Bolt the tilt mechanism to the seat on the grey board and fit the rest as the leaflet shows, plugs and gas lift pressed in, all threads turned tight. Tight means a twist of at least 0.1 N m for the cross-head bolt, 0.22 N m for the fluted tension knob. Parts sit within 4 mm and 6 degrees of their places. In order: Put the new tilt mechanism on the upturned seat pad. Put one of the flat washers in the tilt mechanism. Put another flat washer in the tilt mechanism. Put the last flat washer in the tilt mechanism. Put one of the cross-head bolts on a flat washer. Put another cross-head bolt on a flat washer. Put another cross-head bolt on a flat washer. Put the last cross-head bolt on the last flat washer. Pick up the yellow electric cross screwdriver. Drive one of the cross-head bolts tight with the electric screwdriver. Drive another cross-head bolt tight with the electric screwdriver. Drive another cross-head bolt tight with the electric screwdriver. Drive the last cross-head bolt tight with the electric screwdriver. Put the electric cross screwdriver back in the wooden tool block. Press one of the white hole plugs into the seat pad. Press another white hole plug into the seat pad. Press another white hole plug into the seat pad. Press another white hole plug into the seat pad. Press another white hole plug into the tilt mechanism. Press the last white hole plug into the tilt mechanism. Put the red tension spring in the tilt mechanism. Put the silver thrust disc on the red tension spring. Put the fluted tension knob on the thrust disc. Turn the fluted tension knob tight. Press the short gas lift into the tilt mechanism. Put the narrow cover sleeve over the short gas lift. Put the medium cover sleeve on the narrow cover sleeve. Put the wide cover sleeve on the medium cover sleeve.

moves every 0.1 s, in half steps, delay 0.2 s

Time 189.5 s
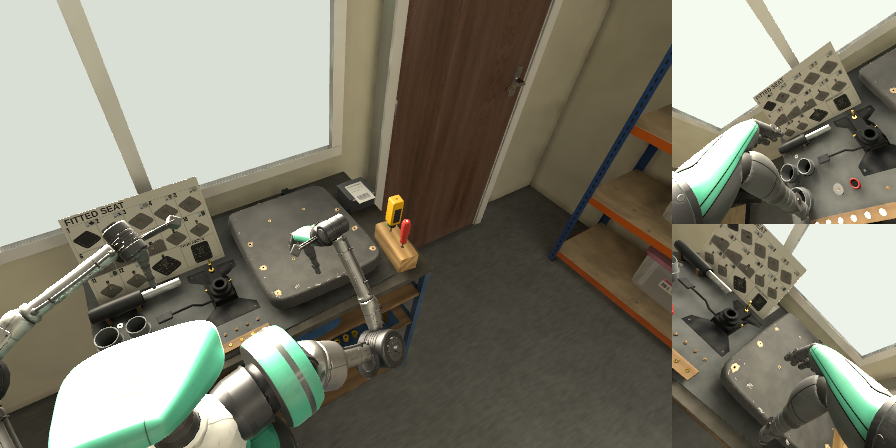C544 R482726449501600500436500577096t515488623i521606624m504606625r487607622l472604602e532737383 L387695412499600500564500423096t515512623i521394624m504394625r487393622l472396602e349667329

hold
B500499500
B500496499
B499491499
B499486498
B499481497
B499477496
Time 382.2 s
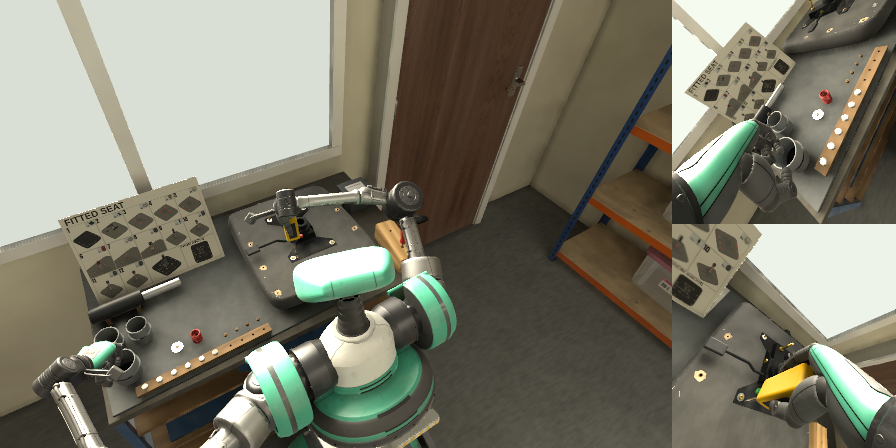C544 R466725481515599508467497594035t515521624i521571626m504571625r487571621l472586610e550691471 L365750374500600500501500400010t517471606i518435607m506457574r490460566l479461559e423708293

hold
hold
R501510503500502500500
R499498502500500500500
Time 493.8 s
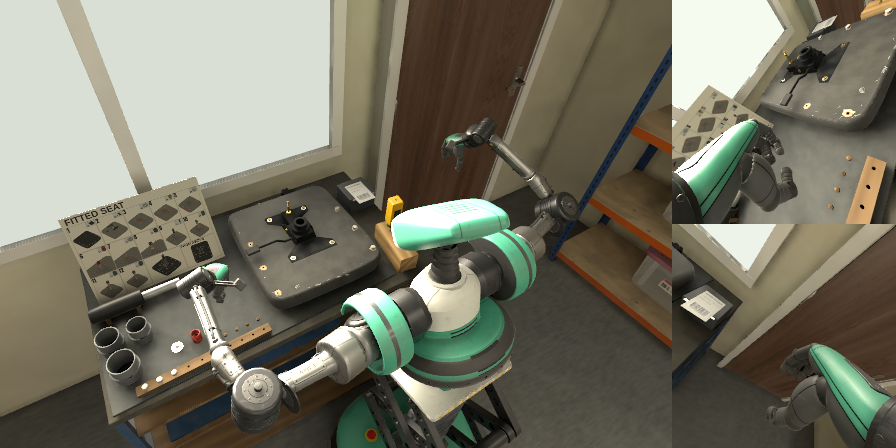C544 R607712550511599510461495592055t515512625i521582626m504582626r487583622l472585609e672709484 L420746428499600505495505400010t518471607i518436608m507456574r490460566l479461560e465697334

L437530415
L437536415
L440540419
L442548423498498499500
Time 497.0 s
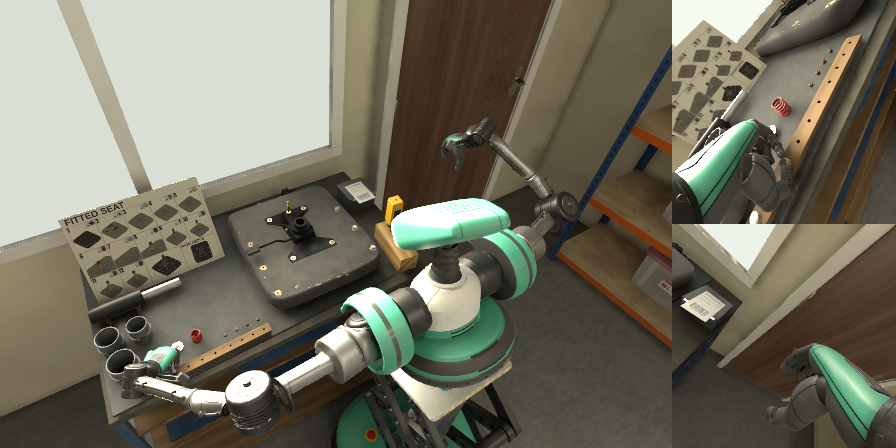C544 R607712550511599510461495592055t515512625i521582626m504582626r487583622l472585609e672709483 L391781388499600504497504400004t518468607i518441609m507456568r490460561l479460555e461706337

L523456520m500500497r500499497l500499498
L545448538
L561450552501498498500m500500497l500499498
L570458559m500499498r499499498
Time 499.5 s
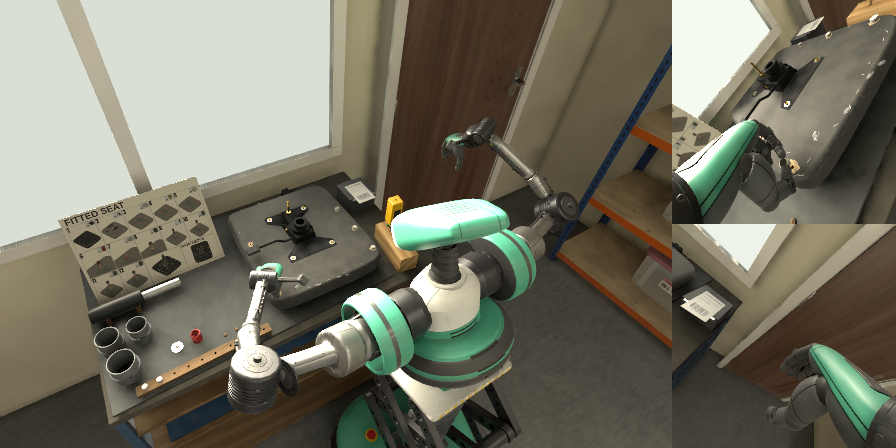C544 R607712550511599510461495592055t515512625i521582626m504582626r487583622l472585609e672709484 L459762447499600504502504400004t518468607i518441609m507455563r490458556l478459551e463687341

L501508498
L500508500
L500508500
L500508500
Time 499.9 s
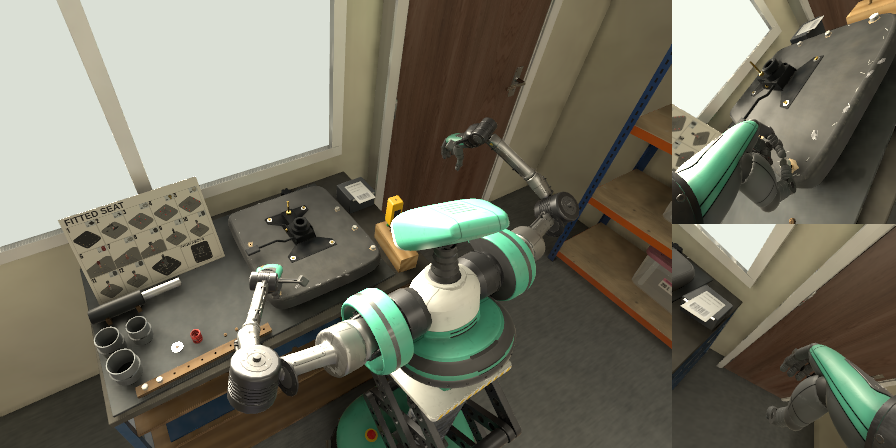C544 R607712550511599510461495592055t515512625i521582626m504582626r487583622l472585609e672709484 L459763447499600504502504400004t518468607i519441608m507455563r490457556l478459551e463688341

L501510498
L500500500
L500498500
hold
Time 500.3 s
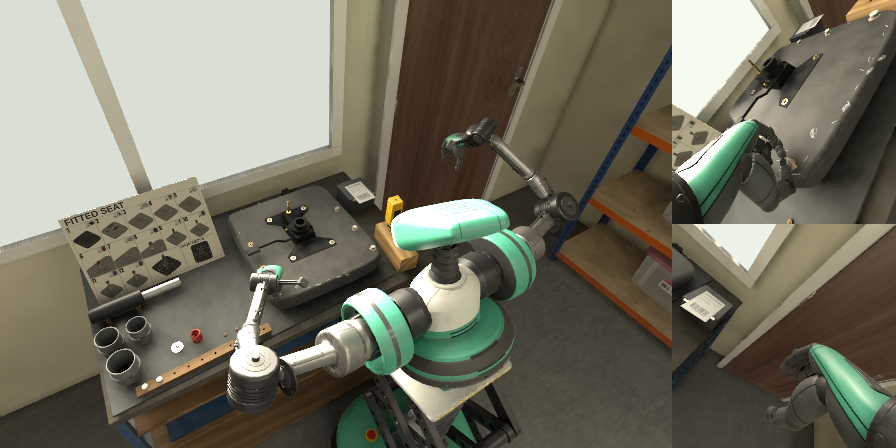C544 R607712550511599510461495592055t515512625i521582626m504582626r487583622l472585609e672709484 L459764447499600505502505400004t518467607i519441608m507455563r490457556l478459551e463688342

hold
hold
hold
L500498500
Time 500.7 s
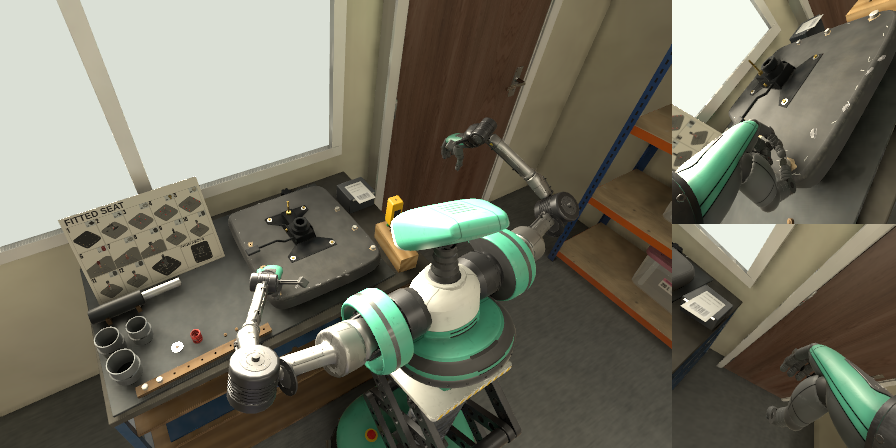C544 R607712550511599510461495592055t515512625i521582626m504582626r487583622l472585609e672709484 L459764447499600504502504400004t518467607i519441608m507455563r490457556l478459551e463688342

L501492498
L501484498
hold
L502494501
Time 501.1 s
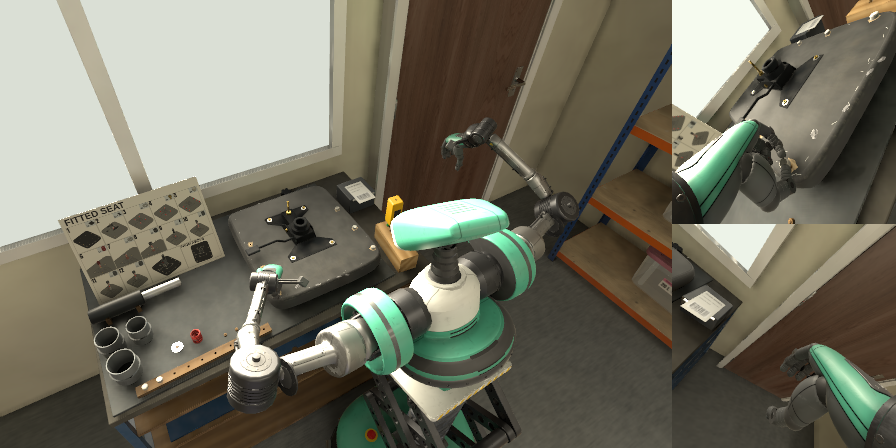C544 R607712550511599510461495592055t515512625i521582626m504582626r487583622l472585609e671709484 L459762447499600504502504400004t518467607i519441608m507455563r490457556l478459551e463687341

hold
L500500500
hold
L501504498
L501506498
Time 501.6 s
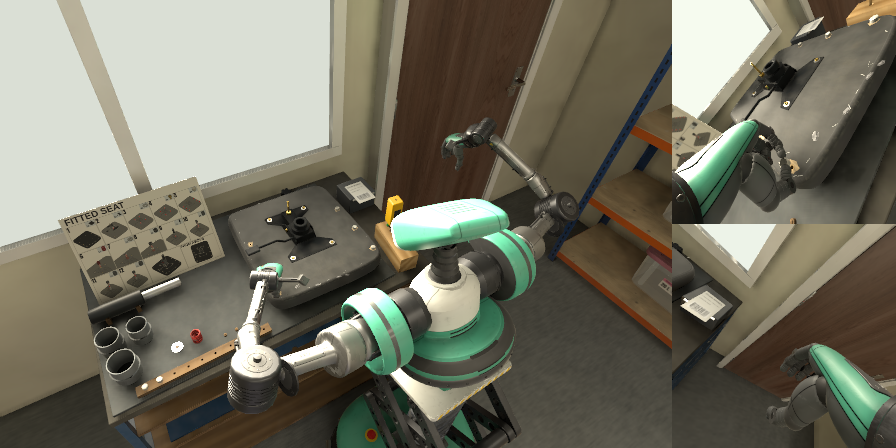C544 R607712550511599510461495592055t515512625i521582626m504582626r487583622l472585609e671709484 L459762447499600504502504400004t518467607i519441608m507455563r490457556l478459551e463687341

L501508498
L501508498
L500510500
L500508500
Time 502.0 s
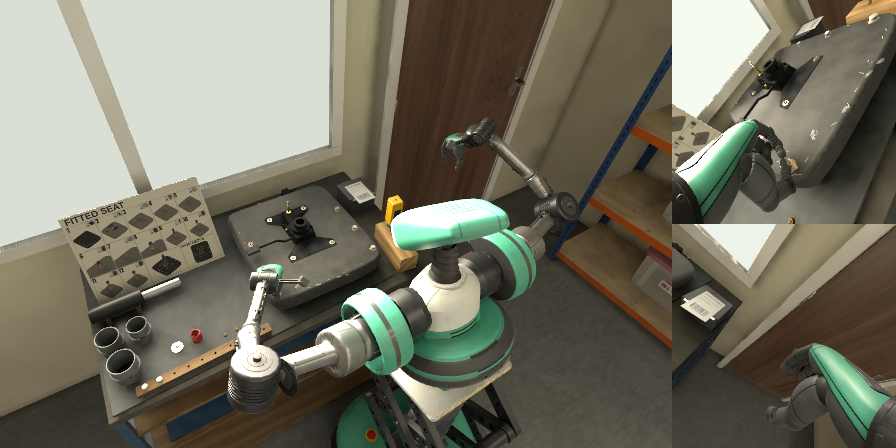C544 R607712550511599510461495592055t515512625i521582626m504582626r487583622l472585609e671709484 L459763447499600504502504400004t518467607i519441608m507455563r490457556l478459551e463688341

L500500500
hold
hold
hold
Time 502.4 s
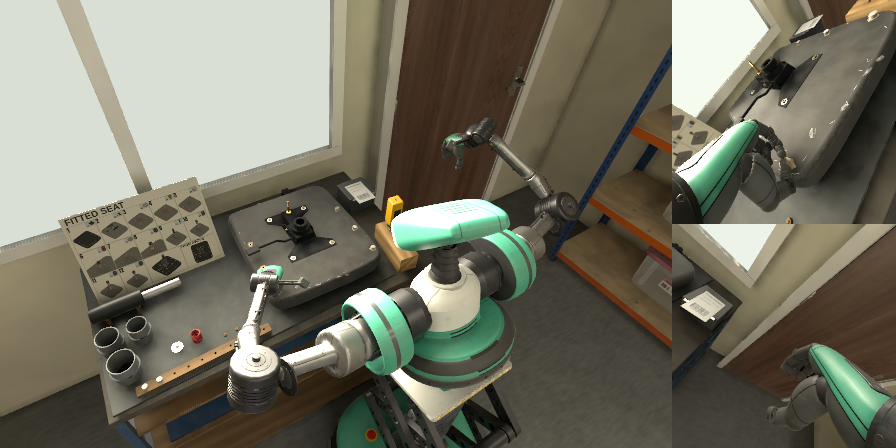C544 R607712550511599510461495592055t515512625i521582626m504582626r487583622l472585609e672709484 L459764447499600504502504400004t518467607i519441608m507455563r490457556l478459551e463688341

hold
hold
hold
L498500499497500496500
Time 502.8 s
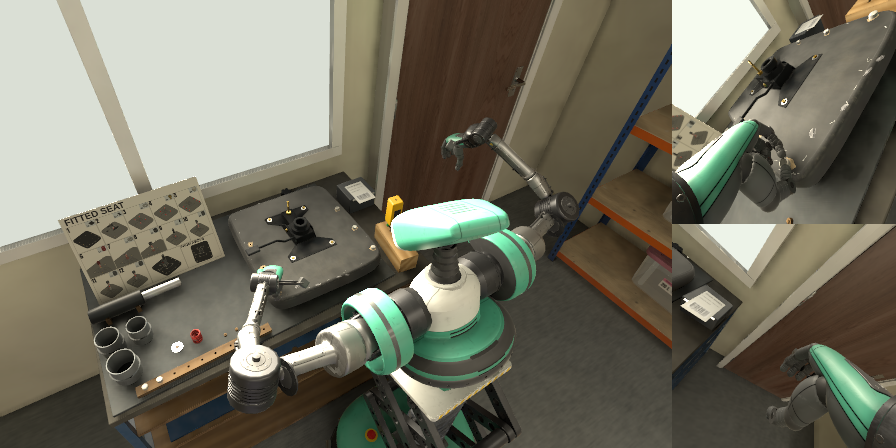C544 R607712550511599510461495592055t515512625i521582626m504582626r487583622l472585609e672709484 L459764447499600504502504400004t518467607i519441608m507455563r490457556l478459551e463688341

L497498501495500493500
L497498501493500492500
L497498501493500492500
L500500500495500493500
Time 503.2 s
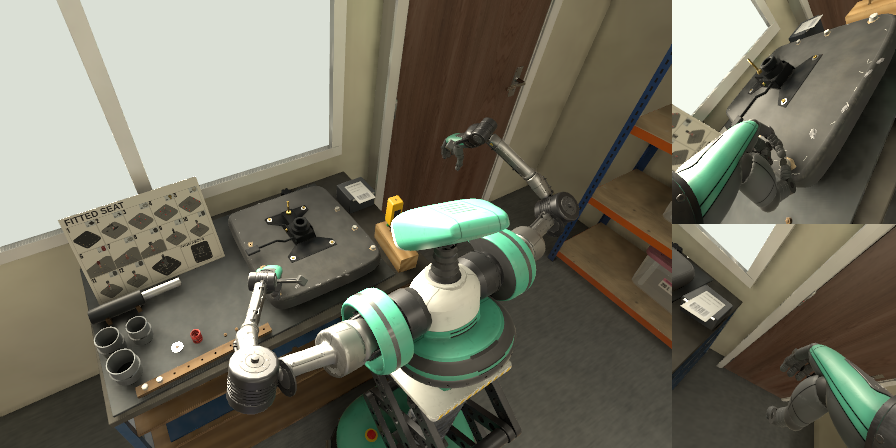C544 R607712550511599510461495592055t515512625i521582626m504582626r487583622l472585609e672710484 L459764447503600501502501400004t518467607i519441608m507455563r490457556l478459551e462690342

L500504500
L500504500
L500506500
L500506500
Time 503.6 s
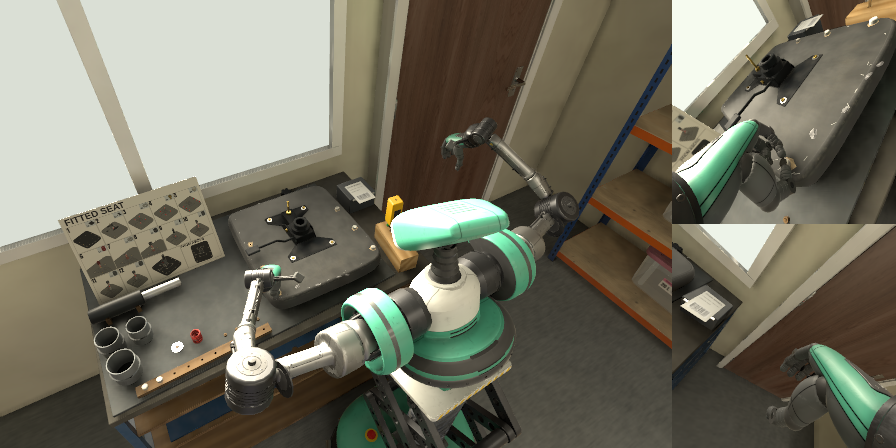C544 R607712550511599510461495592055t515512625i521582626m504582626r487583622l472585609e671709484 L459764447506600499502499400004t518467607i519441608m507455563r490457556l478459551e461692342

L500506500
L500506500
L500506500
hold
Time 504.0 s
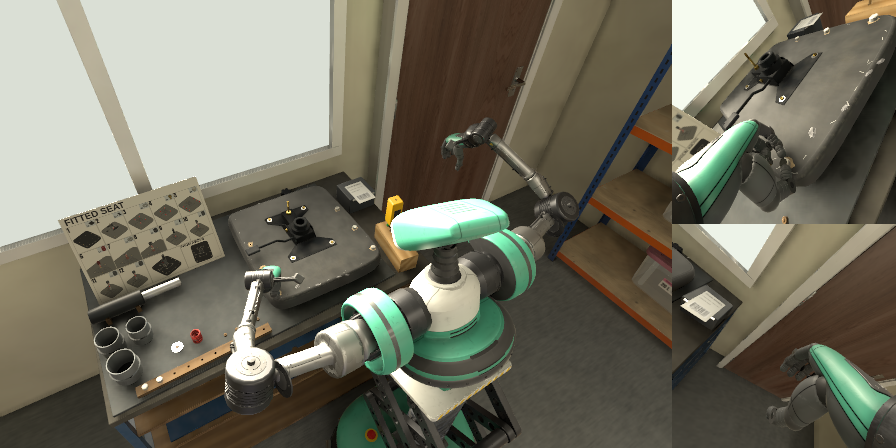C544 R607712550511599510461495592055t515512625i521582626m504582626r487583622l472585609e671709484 L459766447506600499502499400004t518467607i519441608m507455563r490457556l478459551e460693343

Lt501492496i501507497
hold
L500500500
hold
hold
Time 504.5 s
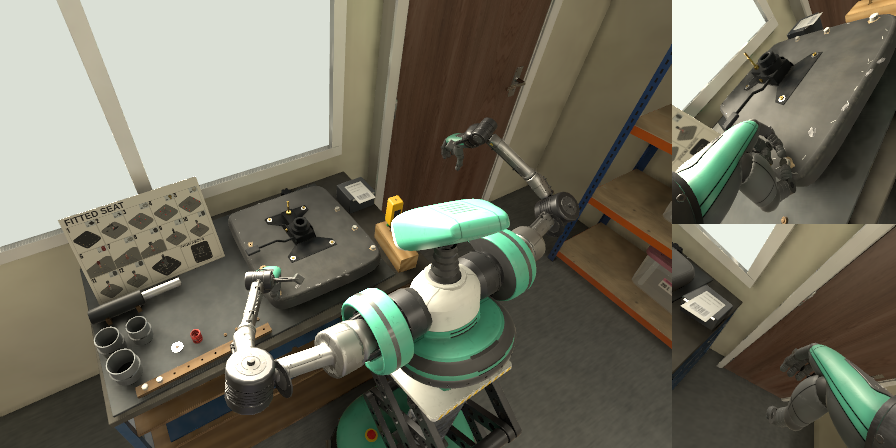C544 R607712550511599510461495592055t515512625i521582626m504582626r487583622l472585609e672709484 L459766447506600499502499400004t518467607i519441608m507455563r490457556l478459551e460693343

hold
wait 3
L501504498t501487492i501512493
L501508498t502483490i502516491
L500512500
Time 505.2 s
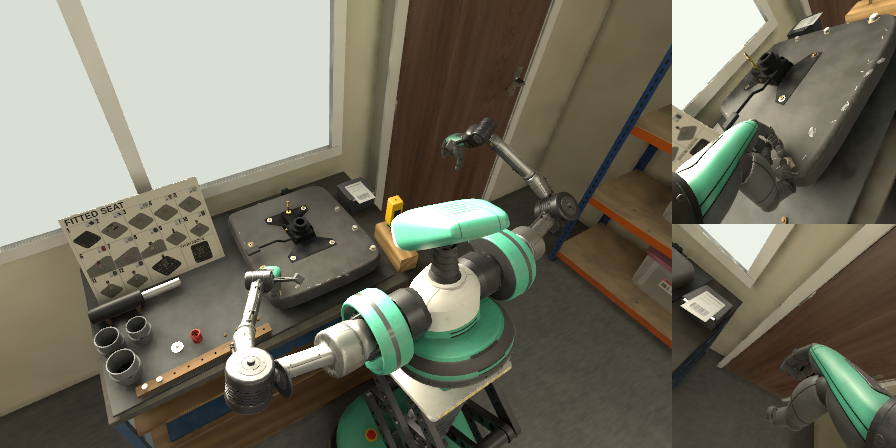C544 R607712550511599510461495592055t515512625i521582626m504582626r487583622l472585609e671709484 L459766447506600499502499400004t518467607i519441608m507455563r490457556l478459551e460693343

L498518499t502482490
L501522498
L501526498i502517490
L501530498
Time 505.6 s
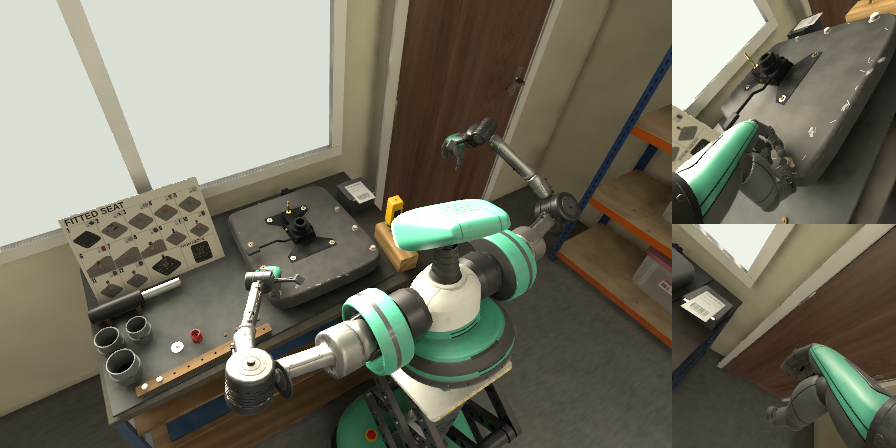C544 R607712549510599510461495592055t515512625i521582626m504582626r487583622l472585609e671709484 L459766447506600500502500400004t518467606i520441608m507455563r490457556l478459551e460693343

L501534498
L499502502
L499500502
hold
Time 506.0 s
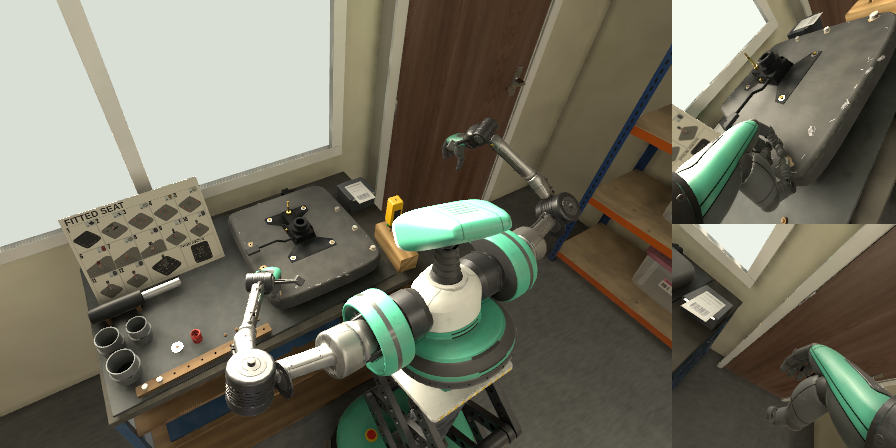C544 R607712549510599510461495592055t515512625i521582626m504582626r487583622l472585609e672710484 L459767447505600500502500400004t518467606i519440607m507455563r490457556l478459551e460694343

hold
hold
hold
L501498498
